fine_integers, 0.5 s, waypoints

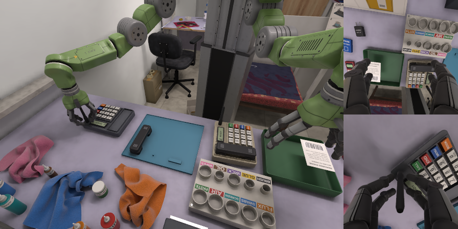R 618 -309 60, -1 0 -100, -95 31 0, 24, tips 19 -20 147, 18 20 147, -18 20 147, -18 -19 146. L 393 430 217, 0 0 -100, 42 -91 0, 126, tips 18 74 147, 18 -74 147, -18 -74 147, -18 74 147. Base. Camera 805 339 579, -57 -47 -68, -61 79 -3
61751,-30888,5984,18397,-25373,-4,2420,1877,-2007,14658,1842,2013,14669,-1842,1961,14658,-1842,-1946,14638,39264,42952,21688,-30666,-6783,-61,12610,1843,7400,14658,1842,-7407,14654,-1842,-7407,14654,-1842,7407,14654,0,0,0

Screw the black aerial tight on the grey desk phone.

59850,-31450,5946,29488,-10740,-54,2426,1876,-2066,14656,1842,2001,14673,-1842,1951,14661,-1842,-1978,14648,39259,42948,21695,-30675,-6784,-69,12610,1843,7400,14657,1842,-7408,14653,-1842,-7408,14653,-1842,7408,14653,-5,4,1
